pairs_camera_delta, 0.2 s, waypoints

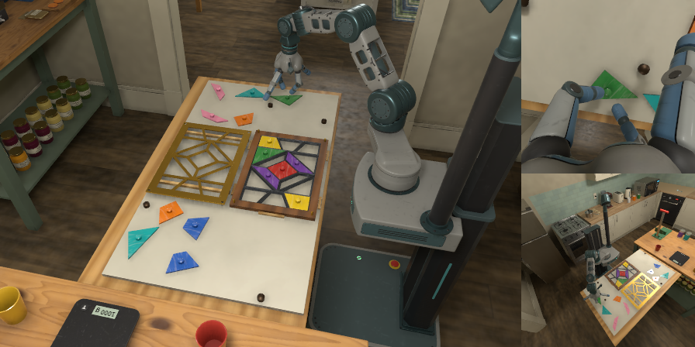R 106 -336 1748, 0 72 69, -72 -49 50, 25, tips 0 -22 158, 124 0 139, 0 22 157, -124 0 138. Base. Camera 1894, 0 -72 -70

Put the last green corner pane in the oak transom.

position x=+0 y=+4 z=+2 rotation rx=+0.0 ry=+0.0 rz=+0.0 thumb thumb_x=+0 thumb_y=+0 thumb_z=+0 index index_x=+0 index_y=+0 index_z=+0 middle middle_x=+0 middle_y=-1 middle_z=+0 ring ring_x=+0 ring_y=+0 ring_z=+0 | base forward=+0 left=+0 turn_left=+0.0
